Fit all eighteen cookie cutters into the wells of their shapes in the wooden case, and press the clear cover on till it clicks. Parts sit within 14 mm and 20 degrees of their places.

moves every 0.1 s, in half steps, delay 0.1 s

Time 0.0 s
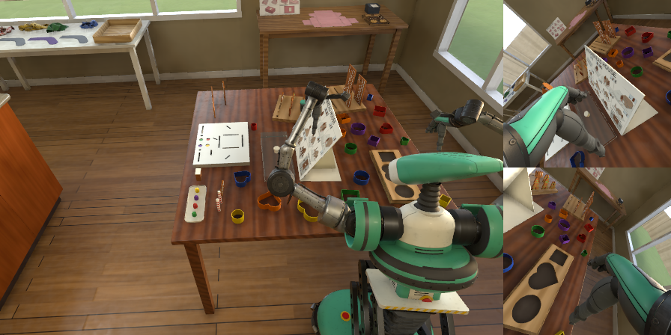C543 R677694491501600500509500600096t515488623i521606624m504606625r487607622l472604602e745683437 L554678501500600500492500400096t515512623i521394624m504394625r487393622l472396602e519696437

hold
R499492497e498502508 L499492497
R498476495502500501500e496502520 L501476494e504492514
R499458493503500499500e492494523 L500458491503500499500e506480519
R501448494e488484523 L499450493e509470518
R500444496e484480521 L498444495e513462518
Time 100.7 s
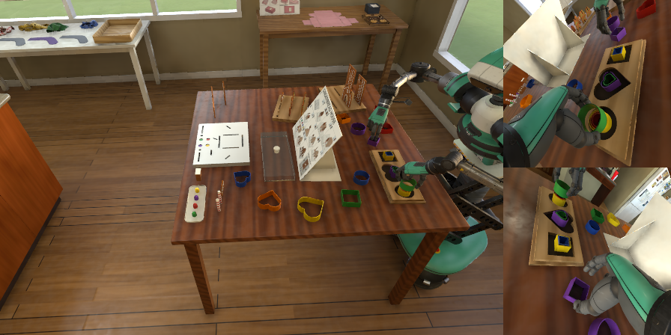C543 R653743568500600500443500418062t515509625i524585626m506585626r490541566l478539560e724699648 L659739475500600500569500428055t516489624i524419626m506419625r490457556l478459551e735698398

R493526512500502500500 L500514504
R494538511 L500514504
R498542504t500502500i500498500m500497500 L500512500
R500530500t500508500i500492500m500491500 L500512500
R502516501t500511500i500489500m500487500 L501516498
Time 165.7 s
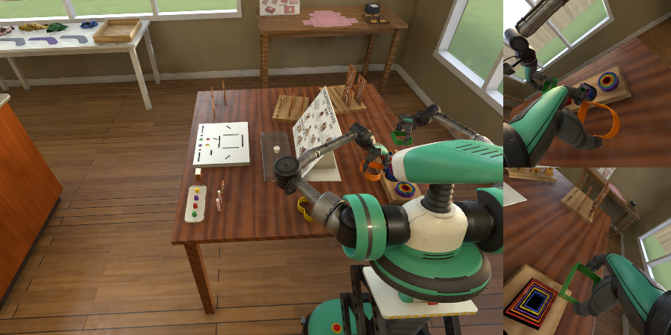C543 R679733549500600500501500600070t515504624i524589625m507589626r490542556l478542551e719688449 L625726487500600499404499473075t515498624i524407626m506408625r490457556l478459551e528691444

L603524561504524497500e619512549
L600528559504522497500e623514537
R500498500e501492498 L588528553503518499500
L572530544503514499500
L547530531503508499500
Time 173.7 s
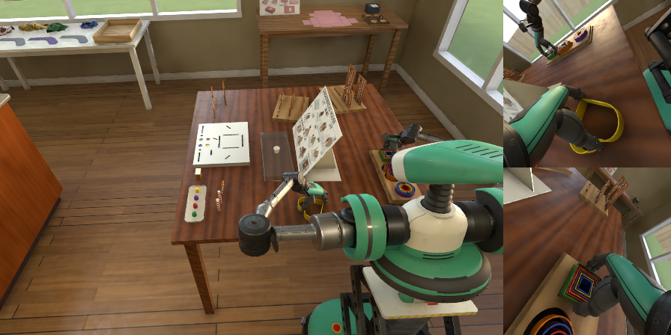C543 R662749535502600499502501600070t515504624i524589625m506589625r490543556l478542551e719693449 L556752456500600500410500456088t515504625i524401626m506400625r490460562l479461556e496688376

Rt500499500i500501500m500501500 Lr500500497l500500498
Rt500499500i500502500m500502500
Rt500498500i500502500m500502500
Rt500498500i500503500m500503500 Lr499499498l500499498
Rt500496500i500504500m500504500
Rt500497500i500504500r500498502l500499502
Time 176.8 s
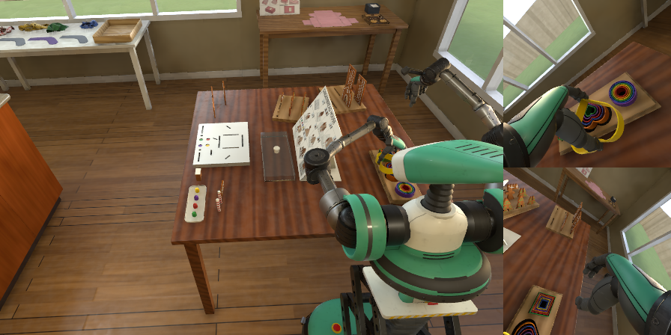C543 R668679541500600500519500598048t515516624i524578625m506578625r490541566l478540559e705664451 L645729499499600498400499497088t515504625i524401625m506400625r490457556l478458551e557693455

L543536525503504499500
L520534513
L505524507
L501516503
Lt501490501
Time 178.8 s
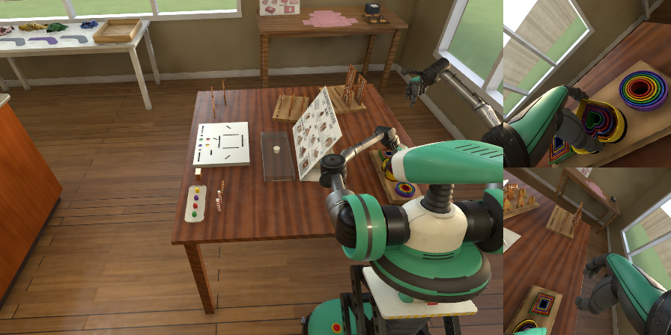C543 R668679541500600500519500598047t515516624i524577625m506578625r490541566l478540559e705664451 L659746506501600505400501501088t515504624i524401625m506400625r490457556l478458551e570700456

L500512500
L501512498e500498500
L501510498
L498506499t500492501i499504501m500504500
L498506499t500497500i500501500m500501500
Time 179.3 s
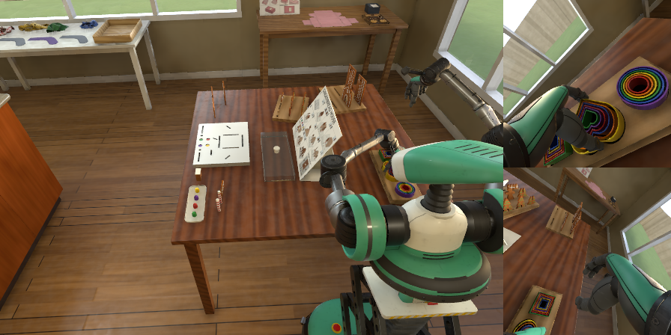C543 R668679541500600500519500598047t515516624i524577625m506578625r490541566l478540559e705664451 L659749506501600505400501501088t516504625i524401625m506400625r490457556l478458551e570701455

Lt500501500i500499500m500499500
L500502500t500502500i500499500m500499500
Lt500502500i500498500m500498500
Lt500502500i500498500m500497500
Lt500503500i499497500m501496500
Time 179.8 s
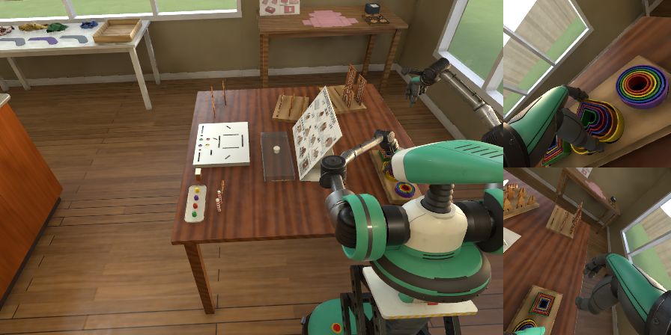C543 R668679541500600500519500598047t515516624i524577625m506578625r490541566l478540559e705664451 L659750506501600505400501501092t516506624i524399625m506399625r490457556l478458551e570701455

Lm500498500
L500496500t500502500r500502504l500500502
L500484500l500500503
L501470498r500501504
L497460496r500500502l501502504
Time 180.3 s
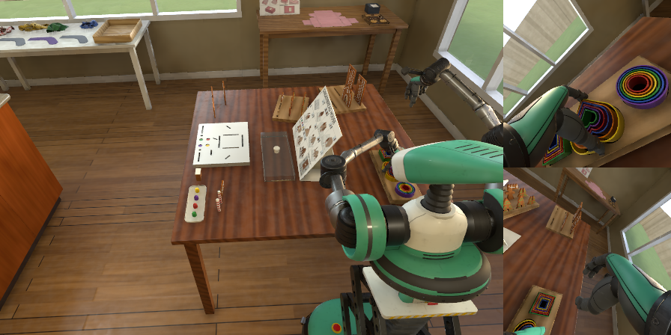C543 R668679541500600500519500598047t515516624i524577625m506578625r490541566l478540559e705664451 L659749506501600505400501501096t515510624i523397625m506395625r490459559l478458552e570701455

L491456491500496500500r500500502l500501502
L481450476500490500500t500501500r500500502l501503504
L469448459499484502500r500500502
L455442443499476502500r500500502l501501503e417460490
L442438429498470499500r500500502e402454480
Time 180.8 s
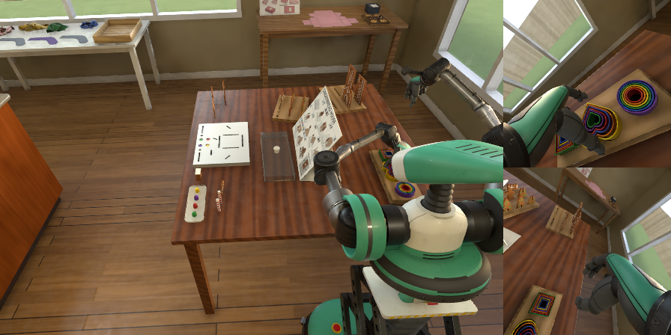C543 R668679541500600500519500598047t515516624i524577625m506578625r490541566l478540559e705664451 L656738503501600505400501496096t516510624i523398625m506395625r490459562l478460557e561695456

L426438425498464499500r500500502e396454470
L415442426497458501500l500500501e397456460
L402452437495454502500r500501501e398462449
L391458450496452500500r500501501e402468437
L383470461496450500500e405480427
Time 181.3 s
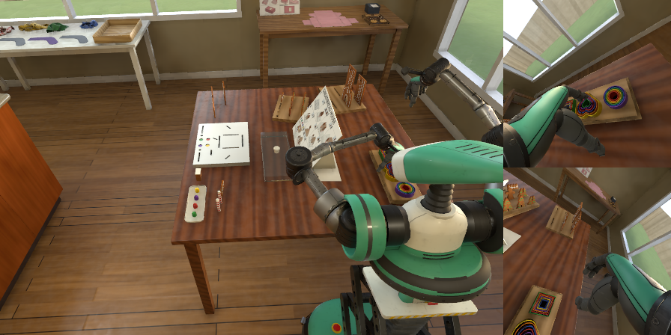C543 R668679541500600500519500598047t515516624i524577625m506578625r490541566l478540559e705664451 L634721483500600504409501459096t516511623i523398625m506395625r490459565l479461559e533683446

L375476471497448501500
L373482476496448503500
L372484481496448503500
L372486485497448501500
L371486487497448501500
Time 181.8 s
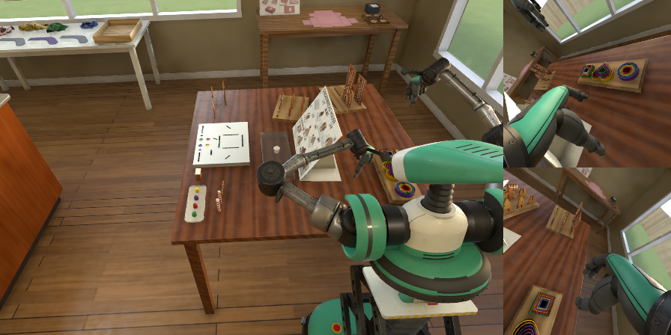C543 R668679541500600500519500598047t515516624i524577625m506578625r490541566l478540559e705664451 L601715474499600502438501421096t516511623i523398625m506395625r490460566l479461560e508681423

L371486487497452501500
L371488487497454501500
L373490488497458501500
L378490488497464501500
L393490489497472501500
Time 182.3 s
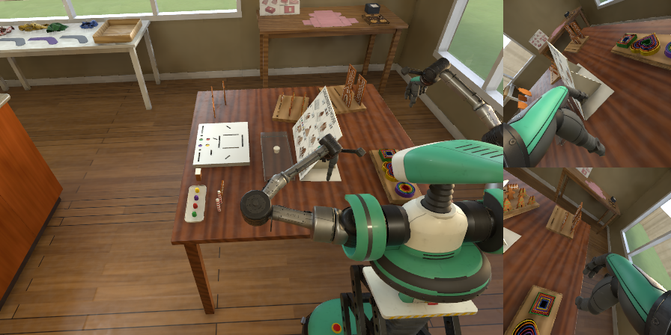C543 R668679541500600500519500598047t515516624i524577625m506578625r490541566l478540559e705664451 L567712471500600501478501402096t516511623i523398625m506395625r490460566l479461560e497685395

L410492491497480501500
L435494495500486500500
L456496497500490500500e498510474
L477498497e498508490
hold
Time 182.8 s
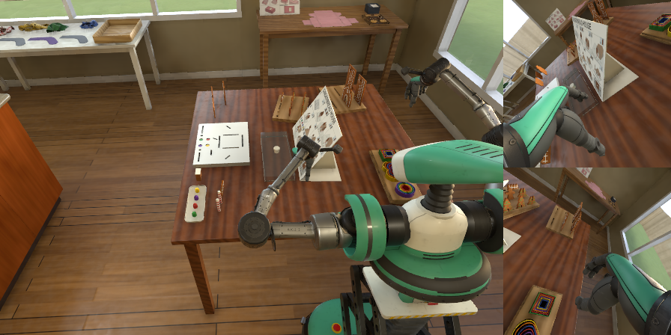C543 R668679541500600500519500598047t515516624i524577625m506578625r490541566l478540559e705664451 L545710469501600500497500400096t516511623i523398625m506395625r490460566l479461560e495688379

L500498500
hold
hold
B500504502
B499511506
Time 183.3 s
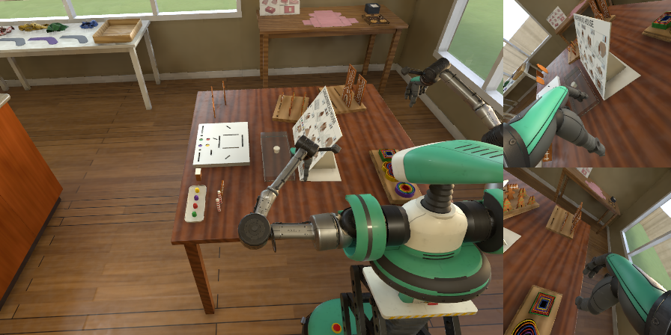C543 R668679541500600500519500598047t515516624i524577625m506578625r490541566l478540559e705664451 L544710468501600500497500400096t516511623i523398625m506395625r490460566l479461560e495689379

B499519510
R490496497 B499527514
B498534518
L496502500500500500500 B497540521
B497546524
